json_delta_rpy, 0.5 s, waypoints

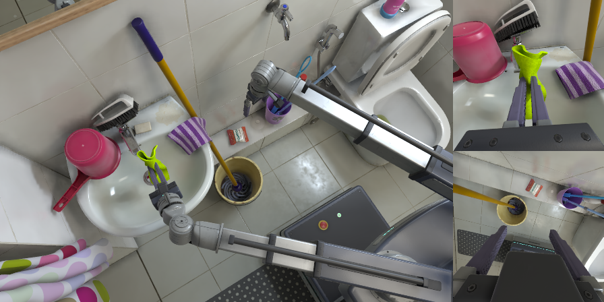R 731 188 816, 0 0 -100, 17 -98 0, 80. L 666 608 950, 90 -2 -44, -3 -100 0, 7. Camera 356 555 1930, 24 -16 -96, -50 -86 2

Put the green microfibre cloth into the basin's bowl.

{"right": {"position": {"x": -0.1, "y": 0.4, "z": 0.3}, "rotation": {"roll": -0.4, "pitch": 0.1, "yaw": -0.8}}, "left": {"position": {"x": -7.8, "y": 6.9, "z": -8.0}, "rotation": {"roll": 0.1, "pitch": 2.0, "yaw": 1.3}, "grip": 0.06}}
